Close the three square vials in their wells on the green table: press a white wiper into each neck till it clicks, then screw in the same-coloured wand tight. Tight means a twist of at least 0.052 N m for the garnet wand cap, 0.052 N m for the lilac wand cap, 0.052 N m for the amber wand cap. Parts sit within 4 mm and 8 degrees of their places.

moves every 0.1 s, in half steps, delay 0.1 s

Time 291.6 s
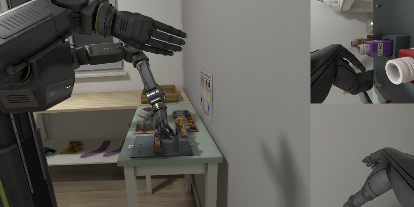C515 R506491362574520564558529424081t513490603i518589604m503590605r489590602l476588586e419513301 L511586432562573470544500590033t513478605i512444605m504422596r489428592l477436581e467499508

Lm500482500r499483501l501492502
Lm500481499r499482501l498485501
Lm500481497r498482499l496485500
Lm500484496r498482496l496485499
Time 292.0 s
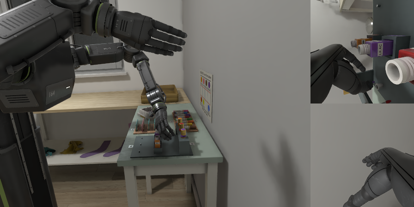C515 R506491362574520564558529424081t513490603i518589604m503590605r489590602l476588586e419513301 L511586432562573470544500590038t513478605i512444605m504412600r489422596l479436585e467499508

Lm500487497r498483496l496485497
Lm500491498r499487496l496485495
Lm500493499r499491498l496487495
Lm500493499r500493498l497490496
